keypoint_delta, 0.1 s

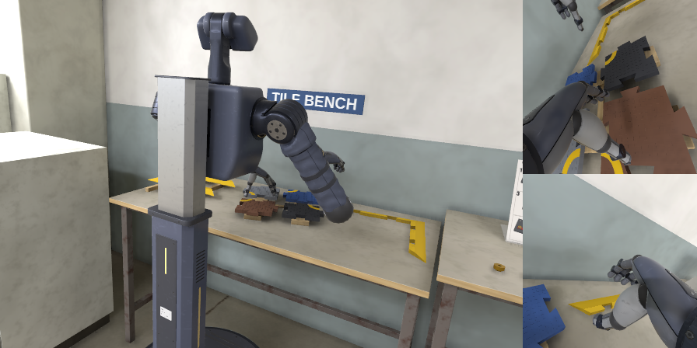R 308 346 1483, 24 87 44, 80 -43 41, 70, tips 15 4 124, 21 89 125, 4 89 126, -12 89 121, -28 91 108. L 22 451 1453, 6 100 -3, -98 6 -18, 96, tips 15 12 123, 21 -106 124, 4 -106 125, -13 -107 122, -28 -104 102. Base. Camera 530, 2 24 97, 100 -6 0

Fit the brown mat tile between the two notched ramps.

R500500500i500500500m500500500r500500500l500499500 L505505496491496500492505495t500500500i500500500m500500500 B500500500
